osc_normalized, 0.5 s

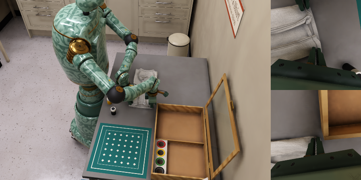R 470 -211 17, 1 4 -100, 9 -100 -4, 7. L 330 -202 18, 25 -14 -96, -51 -86 0, 6. Base. Camera 498 -1273 1261, -9 69 -72, 99 11 -1

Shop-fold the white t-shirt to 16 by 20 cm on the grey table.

[-0.001, 0.024, 0.001, 0.008, 0.000, -0.001, 0.97, 0.023, 0.021, -0.018, 0.000, 0.000, 0.000, 0.98, 0.000, 0.000, 0.000]
